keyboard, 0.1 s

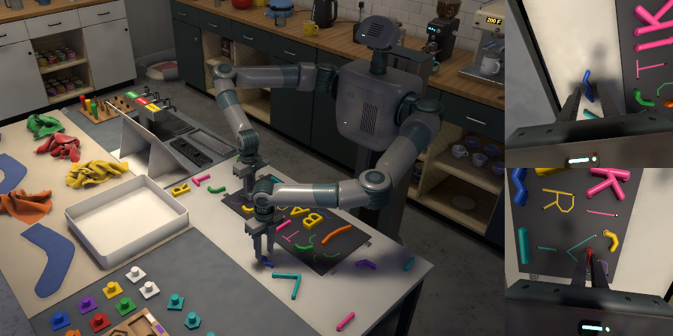R -27 1129 1437, 0 100 0, -75 0 -66, 10. L 26 1131 1109, 0 100 0, 79 0 61, 41. Base. Camera 1171, -1 57 82, 100 1 0

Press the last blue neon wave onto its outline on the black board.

R> f4 x10 L> f5
